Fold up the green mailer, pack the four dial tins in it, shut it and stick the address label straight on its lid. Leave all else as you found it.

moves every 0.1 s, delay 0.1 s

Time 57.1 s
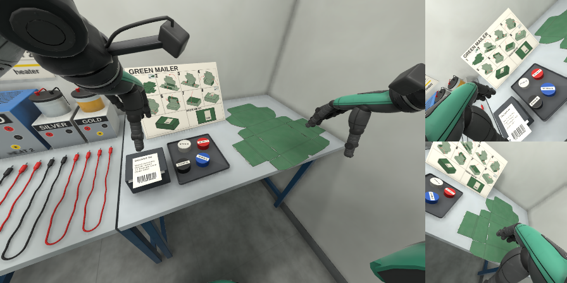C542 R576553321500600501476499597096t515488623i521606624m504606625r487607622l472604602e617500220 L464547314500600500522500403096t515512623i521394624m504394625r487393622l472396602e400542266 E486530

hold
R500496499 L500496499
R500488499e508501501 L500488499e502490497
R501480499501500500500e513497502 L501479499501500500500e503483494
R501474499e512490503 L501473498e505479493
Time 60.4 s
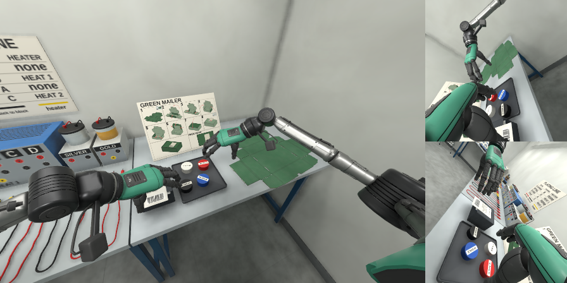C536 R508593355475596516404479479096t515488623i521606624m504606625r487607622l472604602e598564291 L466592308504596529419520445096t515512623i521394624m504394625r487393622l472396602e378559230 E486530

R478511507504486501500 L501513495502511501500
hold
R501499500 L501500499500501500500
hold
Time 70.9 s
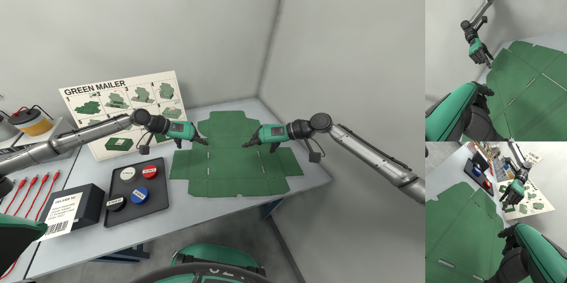C548 R544610341483595527403480511071t515488623i516605624m506544576r489540570l478538565e610569252 L478610344521595524402521504071t515512623i516394624m506457575r490460566l479461560e388556277 E508542

R502499502t500505501i500495501r500500498l501500498 L500499501t500495501i499505501
R507498506t500511501i500489501 L500498503500499500500t500489501i499511501
R510497510t500512501i500489501 L500497505500498500500t500489501i500511501
R511497512t500511500i499487496 L500496506500498500500t500489500i500512497
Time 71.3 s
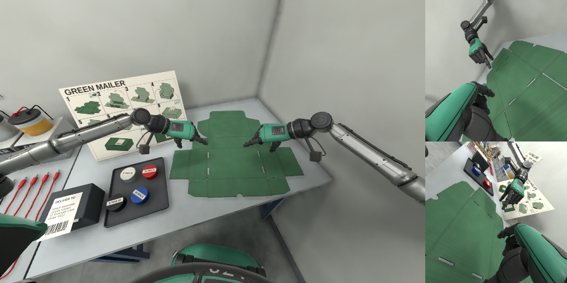C548 R545610342484595527403480511064t515493624i516600625m506543575r490540567l479539560e609568253 L478609345521595524402521503064t515507624i515400625m506457575r490460566l479461560e388556277 E508542

R511497511500501499500t500510494i500487487 L500496506500498500500t500490495i500513488
R510497511t500511487i500493492 L500497505500498500500t500488487i500508492
R510497511t500504493i500496492 L501497505500498500500t500495493i500504492
R511496511t500502494 L501497506500498500500t500498494i500501496
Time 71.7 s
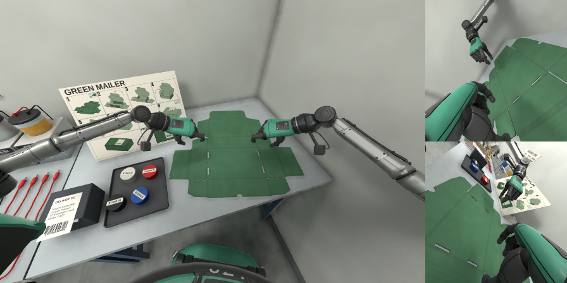C548 R550609347484595527403481512040t516508620i516583616m506543575r490540566l479539560e608568255 L478608347520595525402521500040t515492620i515417616m506457575r490460566l479461560e389556278 E508542

R511496511t500502498i500497498 L500497506500498500500t499498498i500502498
R510497511t499502496i500500499 L500497506500498500500t499498496i500501499
R511497511500501499500e498494508 L500497505500498500500
R511497511e499494508 L500497505t500500498i500500499
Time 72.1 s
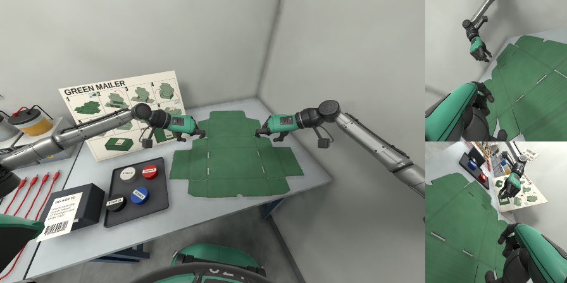C548 R554607352484595527403480512036t515512613i515581613m506543575r490540566l479539560e606567259 L479607350519595525402521497035t515488613i515419613m506457575r490460566l479461560e390556279 E508542

R511497511 L500497505500498500500
R510498511 L500497506
R508497509 L500497505501498500500
hold
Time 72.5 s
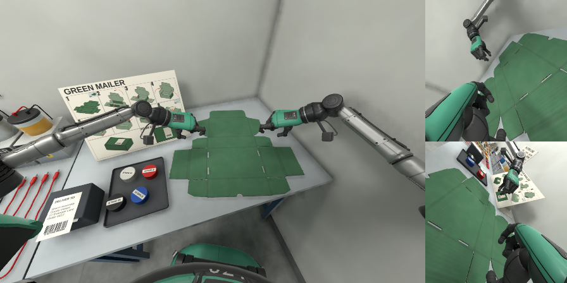C549 R559606356485595527403481513036t515512612i515582613m506543575r490540566l479539560e605565262 L479605352519595525402521495035t515488611i515419612m506457575r490460566l479461560e390556280 E508542

R501499500 L500499500500500500500
hold
hold
R502517507500501499500 L502518507
